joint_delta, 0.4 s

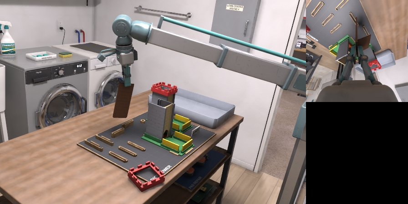R joints 53 101 258 260 -8 -109 -23, 591 -757 252, -18 2 -98, -52 -85 7, 4. Torso joints 643. Base. Camera 1447 -46 609, -77 -52 -36, -59 80 10

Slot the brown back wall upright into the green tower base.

R514525482482549513852496 B500500500
